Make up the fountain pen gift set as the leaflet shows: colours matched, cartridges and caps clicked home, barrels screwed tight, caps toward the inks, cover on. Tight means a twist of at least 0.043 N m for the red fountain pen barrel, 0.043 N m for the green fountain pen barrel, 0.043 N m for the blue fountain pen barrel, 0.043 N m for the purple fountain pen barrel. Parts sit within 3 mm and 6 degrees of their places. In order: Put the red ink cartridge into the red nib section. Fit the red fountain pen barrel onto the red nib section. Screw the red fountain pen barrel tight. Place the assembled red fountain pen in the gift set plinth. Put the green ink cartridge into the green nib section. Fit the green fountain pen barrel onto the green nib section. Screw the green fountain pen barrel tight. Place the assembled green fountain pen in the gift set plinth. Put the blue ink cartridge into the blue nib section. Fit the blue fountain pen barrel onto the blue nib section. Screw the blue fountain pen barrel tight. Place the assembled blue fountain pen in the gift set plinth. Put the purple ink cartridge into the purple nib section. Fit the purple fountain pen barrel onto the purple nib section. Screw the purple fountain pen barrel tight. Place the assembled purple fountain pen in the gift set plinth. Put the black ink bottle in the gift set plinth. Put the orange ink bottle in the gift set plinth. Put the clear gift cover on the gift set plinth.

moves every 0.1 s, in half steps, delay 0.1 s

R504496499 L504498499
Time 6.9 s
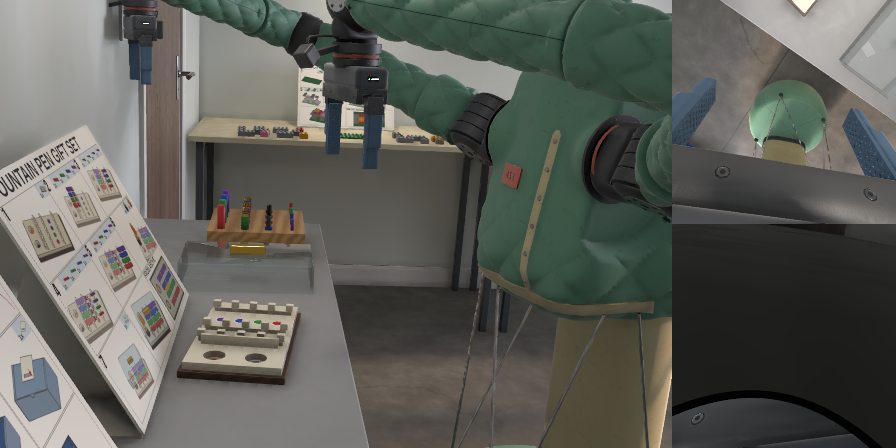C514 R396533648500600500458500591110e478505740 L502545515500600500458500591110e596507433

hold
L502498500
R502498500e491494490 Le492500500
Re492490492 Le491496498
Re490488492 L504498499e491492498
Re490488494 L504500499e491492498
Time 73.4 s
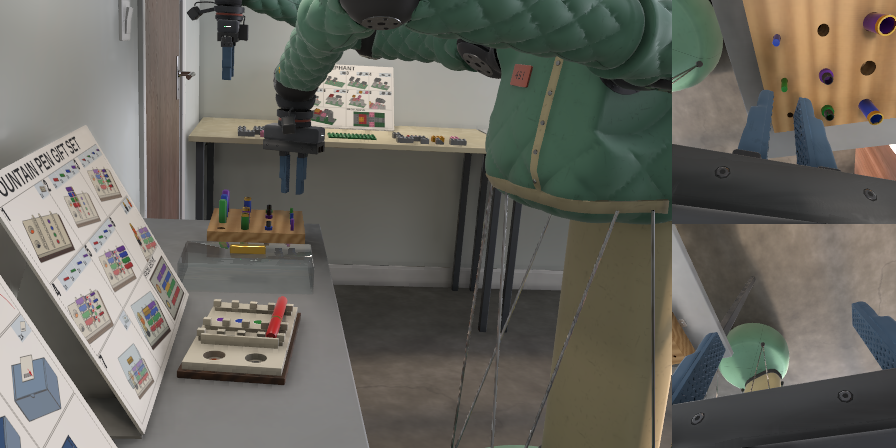C514 R433532705500600500492500600110e524504788 L478581616500600500405500531020e511486501

L504546499e491534513
L504542499e491526514
L502526500e493522512
L504514499
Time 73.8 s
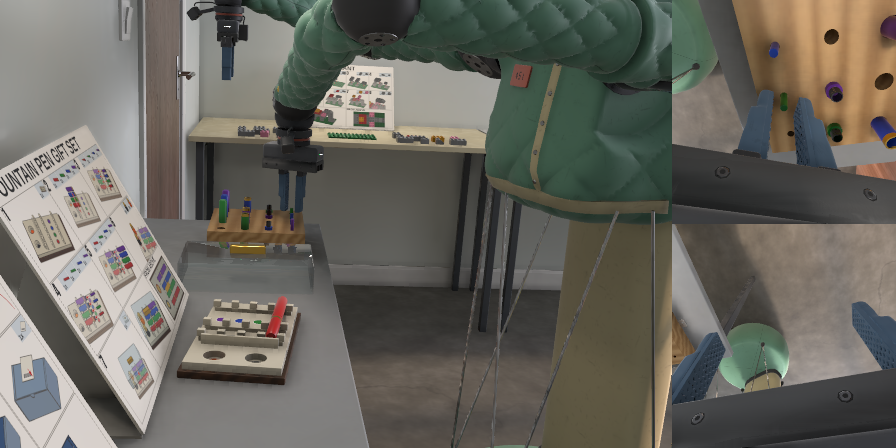C514 R433532705500600500492500600110e524504788 L478591616501600500405501531020e510491502

hold
L502500500
hold
hold
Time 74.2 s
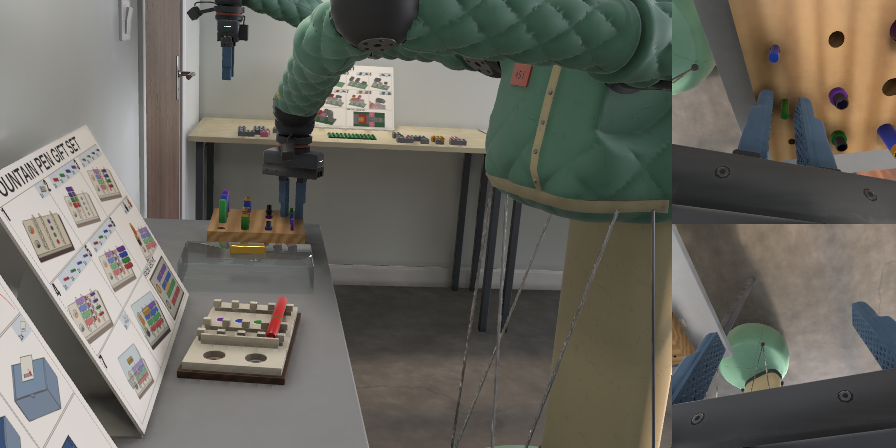C514 R433532705500600500492500600110e524504788 L478592616500600500405500531020e510491502

L504496499500500500480
hold
hold
hold
hold
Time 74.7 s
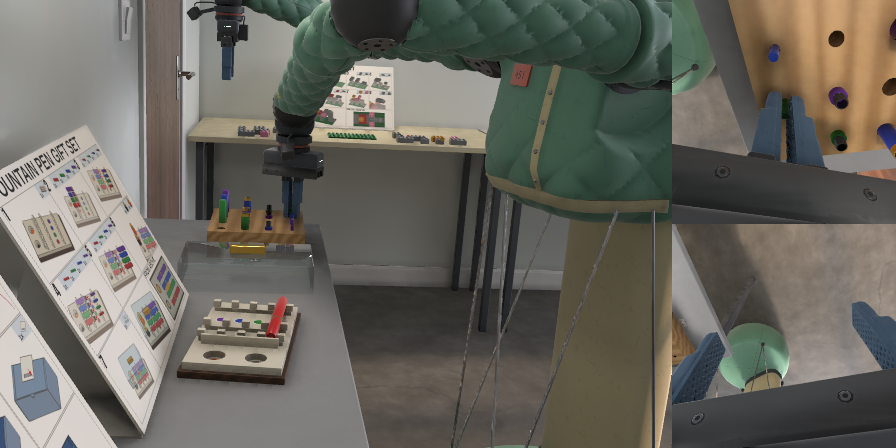C514 R433532705500600500492500600110e524504788 L478592616501600500405501531005e510491502

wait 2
L502490500
L502480500
L502462500
L500450500
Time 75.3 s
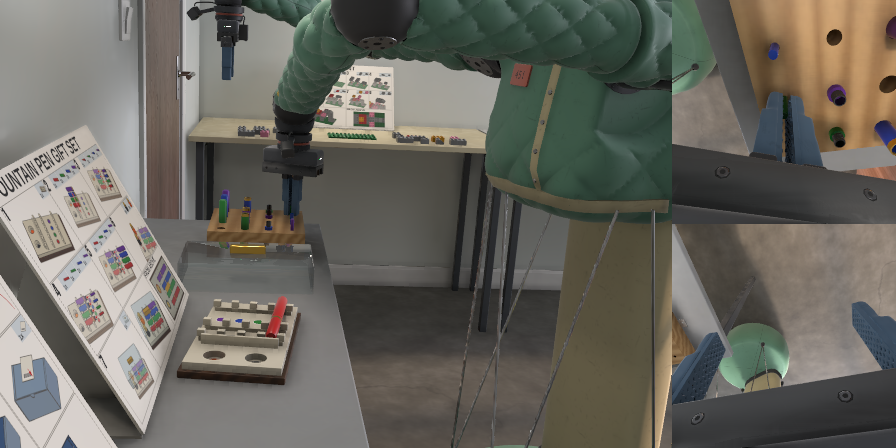C514 R433532705500600500492500600110e524504788 L478590616501600500405501531005e510490502

L492450508
L482458519
L466474531e483498541
L457490537e479508550
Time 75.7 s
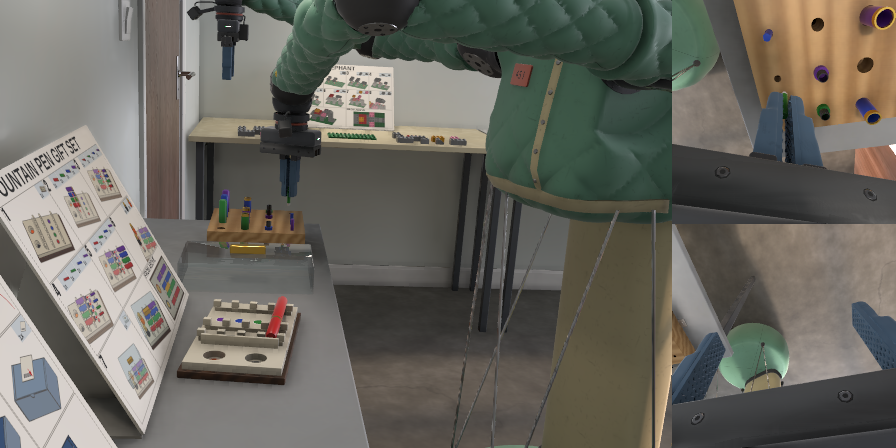C514 R433532705500600500492500600110e524504789 L474580619501600500405501531005e509485505

L461502536500500502500e479516550
L472508527
L485508514
L497506505
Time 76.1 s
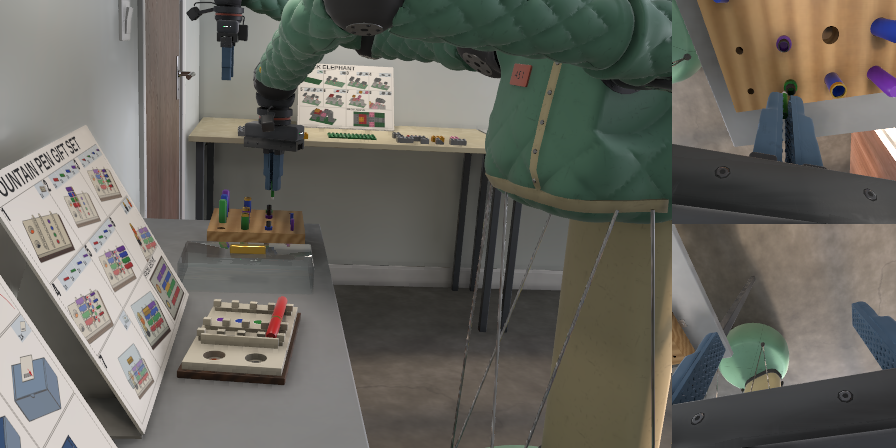C514 R433532705500600500492500600110e524504788 L466581626500600500405501531005e506487512

L502502500
hold
hold
hold
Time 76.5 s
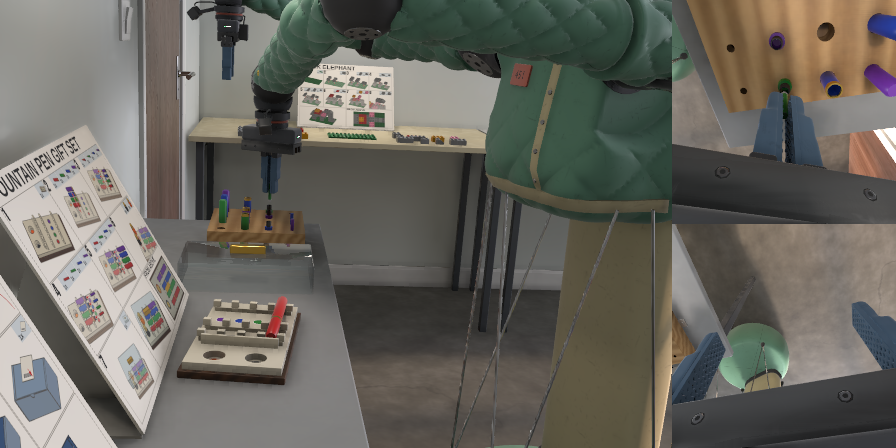C514 R433532705500600500492500600110e524504788 L466582626500600500405500531005e506488512

hold
L502500500
L502502500
L502508500
